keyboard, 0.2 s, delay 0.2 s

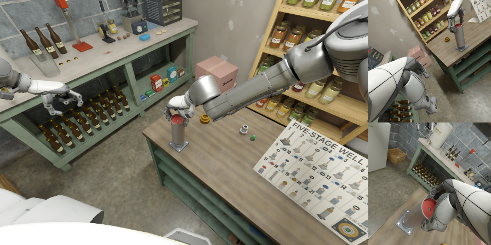R -30 519 450, 1 100 0, -84 1 55, 59, tips 12 12 134, 26 87 135, 7 87 135, -11 43 71. L -464 455 455, 5 100 -6, -73 0 -69, 37, tips 13 -14 128, 16 -88 129, 7 -47 80, -11 -43 71. Base. Camera 707, 0 76 65, 100 0 0

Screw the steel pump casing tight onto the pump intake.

R> k1 e3 x6 index 0 -3 0 middle 0 -3 0
